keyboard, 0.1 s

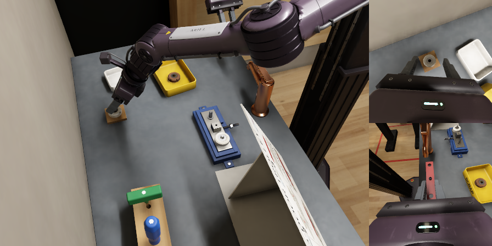R 140 649 908, 22 66 -72, -95 0 -30, 21. L -219 704 656, -55 83 10, 18 0 98, 67. Base. Camera 774, -1 78 63, 100 2 0

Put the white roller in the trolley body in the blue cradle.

R> x21 L> a2 f4
